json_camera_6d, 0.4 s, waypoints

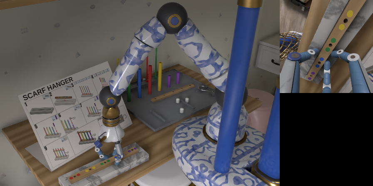R -102 238 1185, -1 90 44, -58 -37 73, 34, tips 0 -32 146, 18 12 144, -17 12 143. Base. Camera 834, 0 -87 -49
{"arm": {"position": [-0.102, 0.238, 1.185], "rotation": [-0.816, 0.249, -0.521, -0.577, -0.365, 0.730], "gripper": 0.034, "thumb": [0.000, -0.032, 0.146], "index": [0.018, 0.012, 0.144], "middle": [-0.017, 0.012, 0.143]}, "base": [0.000, 0.000, 0.000]}

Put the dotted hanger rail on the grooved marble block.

{"arm": {"position": [-0.102, 0.238, 1.185], "rotation": [-0.816, 0.249, -0.521, -0.577, -0.367, 0.730], "gripper": 0.053, "thumb": [0.000, -0.034, 0.146], "index": [0.029, 0.016, 0.146], "middle": [-0.032, 0.018, 0.147]}, "base": [0.000, 0.000, 0.000]}
